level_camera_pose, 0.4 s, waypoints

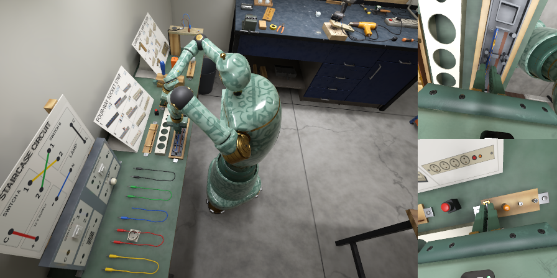R -250 1048 984, -37 93 3, 8 0 100, 5. L -125 1043 747, 0 100 0, 100 0 -9, 10. Base. Camera 1085, 5 83 56, 100 -6 0
R438762496463593503508500600005 L469761437500600500600500491010 B500500500

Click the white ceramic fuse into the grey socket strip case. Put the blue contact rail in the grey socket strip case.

R438762496464593504508499600000 L469758437500600499600500491010
